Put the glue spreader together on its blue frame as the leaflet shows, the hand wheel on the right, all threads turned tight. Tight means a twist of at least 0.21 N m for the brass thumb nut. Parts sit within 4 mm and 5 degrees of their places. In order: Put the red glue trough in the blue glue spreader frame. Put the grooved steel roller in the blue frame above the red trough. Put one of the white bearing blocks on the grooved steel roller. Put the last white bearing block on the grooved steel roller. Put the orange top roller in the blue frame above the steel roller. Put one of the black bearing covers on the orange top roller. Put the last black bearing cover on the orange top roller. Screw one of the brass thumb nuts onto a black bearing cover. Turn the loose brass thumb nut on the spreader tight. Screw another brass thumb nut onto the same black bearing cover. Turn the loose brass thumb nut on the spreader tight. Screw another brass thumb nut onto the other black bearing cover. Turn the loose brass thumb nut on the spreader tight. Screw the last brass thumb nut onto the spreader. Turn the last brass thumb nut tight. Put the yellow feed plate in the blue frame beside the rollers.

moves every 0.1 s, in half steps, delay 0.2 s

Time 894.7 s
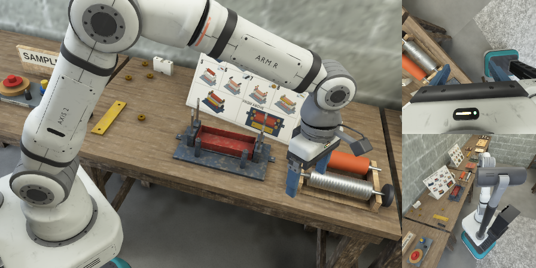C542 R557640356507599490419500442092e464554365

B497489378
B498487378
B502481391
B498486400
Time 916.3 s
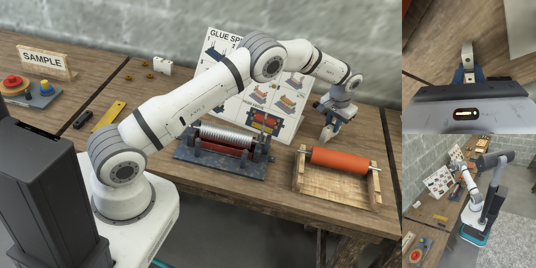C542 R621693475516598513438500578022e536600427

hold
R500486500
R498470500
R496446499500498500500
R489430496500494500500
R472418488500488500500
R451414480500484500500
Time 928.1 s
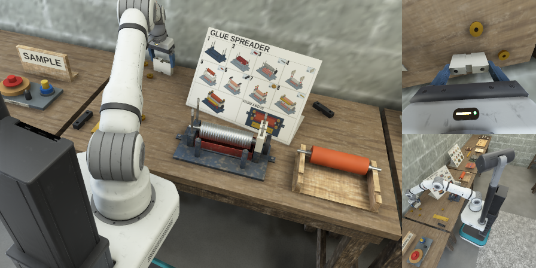C542 R464693570510598518411500546088e457597474

R500486498
R500472498
R502450488500504500500
R507436475500510500500
R517430450500518500500
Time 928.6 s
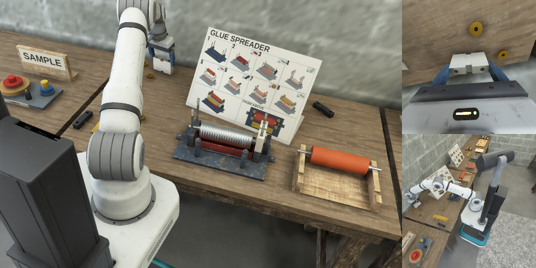C542 R464690570510598519411500546088e457596473

R526434426500524500500
R531440410500530500500
R532444405500534500500
R533452401498536502500
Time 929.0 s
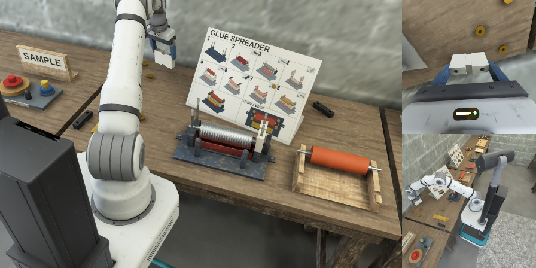C542 R468676559512598518419500558088e459578461

R533456401498538502500
R533458403498538500500
R532458405498538500500
R532462407498538500500
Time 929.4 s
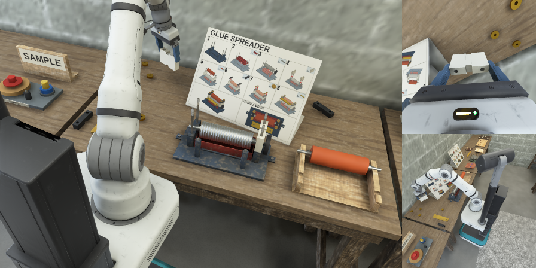C542 R474667541515598514433499575088e460567450

R531464409498540500500
R530466408498540500500
R530466406500538500500
R530466404500538500500
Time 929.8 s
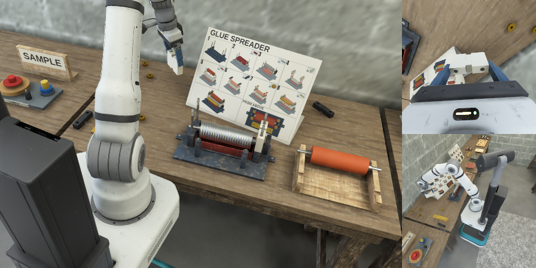C542 R481660522518598509456500590088e461557436

R532466405498540500500
R533468403498540500500
R533468401498538500500
R532470396500536500500
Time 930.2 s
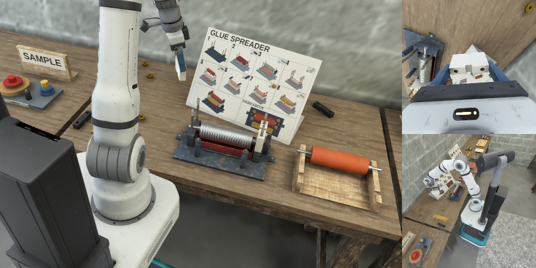C542 R487653503520598504482499598088e461550421

R532472396500536500500
R534476395498534500500
R534482397498532500500
R529494412498524500500
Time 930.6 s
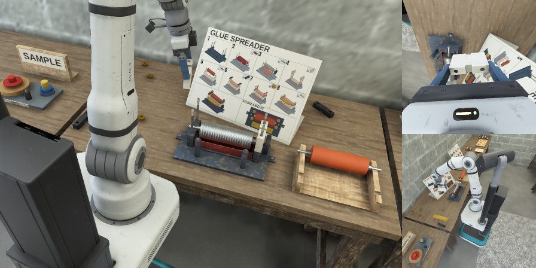C542 R493647483520598499508499600088e460545404

R523506431498518500500
R513518460498510500500
R506522483500506500500
R501518496
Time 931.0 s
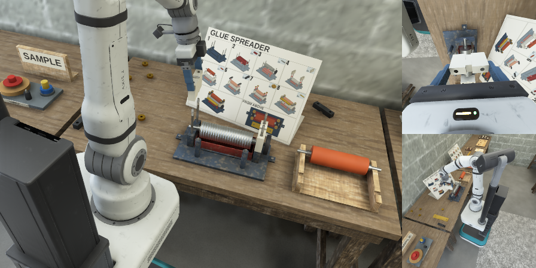C542 R499645464520598495526500597088e458543391

R500510500
R500504500
hold
hold
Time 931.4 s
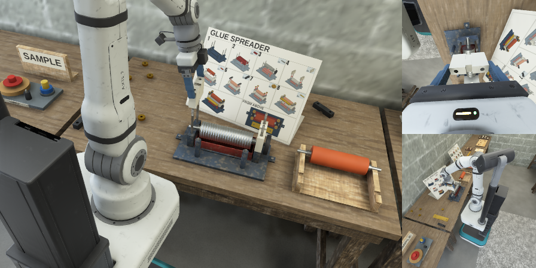C542 R500649462520598494528500596088e458543392

R500500500
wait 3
R500504498
R498508498498500500500
R498512498
R500512500
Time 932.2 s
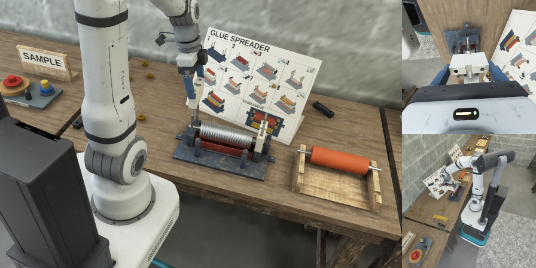C542 R500650462520598494528500596088e458543392

R500512500
R500512500
R500516500
R500522500
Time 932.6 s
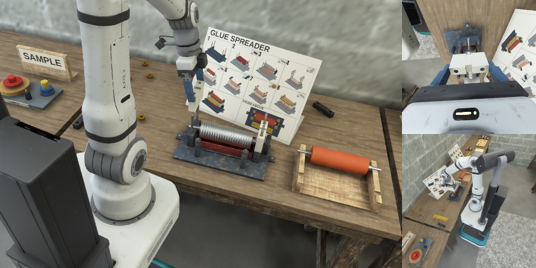C542 R500652462520598493528501596088e459544394

R500536500
R500548500
R500560500
R500566500
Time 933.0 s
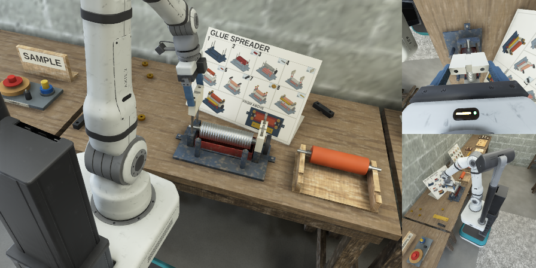C542 R500657462520598493528501596088e460544397

R500564500
R498554500
R498538500
R500524500
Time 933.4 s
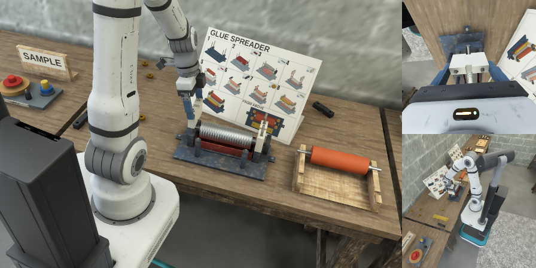C542 R500670462520598493528501596088e464546406

R500514498
R500508498
R500504500
hold
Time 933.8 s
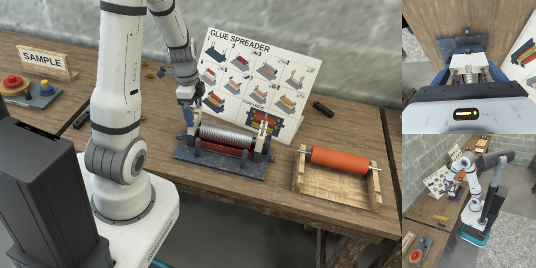C542 R500677462520598493528501596088e466547411

hold
R500500500
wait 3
R500500500500500500512
hold
hold
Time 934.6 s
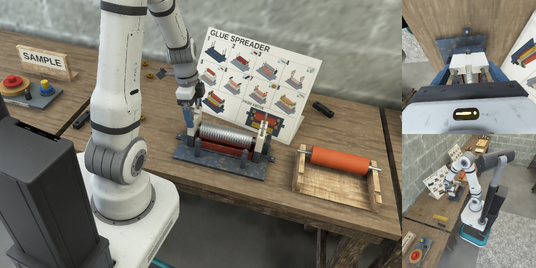C542 R500677462520598494528500596088e466547411

hold
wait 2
R500486500
R500470500500500500476
R500446500
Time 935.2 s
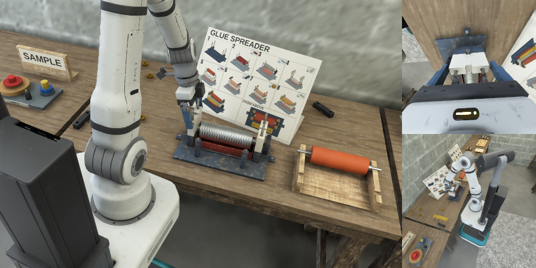C542 R500677462520598494528500596100e466547411

R500428498
R511410498
R526406493
R558430486500502502500
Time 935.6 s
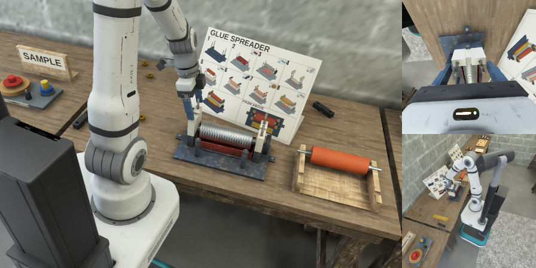C542 R500665462520598494528500596076e462544400

R590462478501500504500
R610488474501500506500
R612498470501500504500
R612504470501500504500
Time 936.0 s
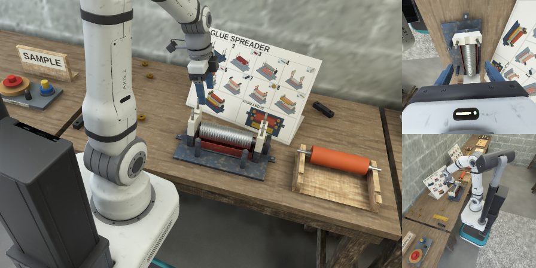C542 R511653459518598494528500596076e461544395

R614508471501500504500
R614512473501500504500
R612514472501500504500
R612516472501500504500
